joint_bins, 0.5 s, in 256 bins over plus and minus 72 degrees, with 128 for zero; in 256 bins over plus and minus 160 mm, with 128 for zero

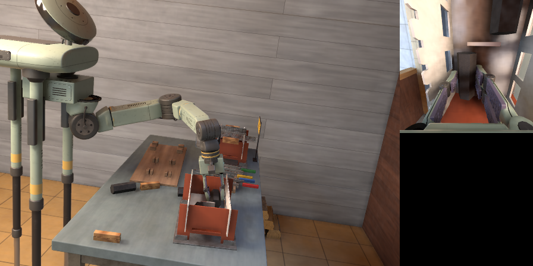R joints -28 104 90 93 88 85 19, 788 -175 79, 22 2 -98, -97 -8 -22, 36. Torso joints 612. Base. Camera 815 -1494 659, -8 96 -26, 99 11 11

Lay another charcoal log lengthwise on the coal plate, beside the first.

128 128 128 128 127 128 128 108 128 128 128 128
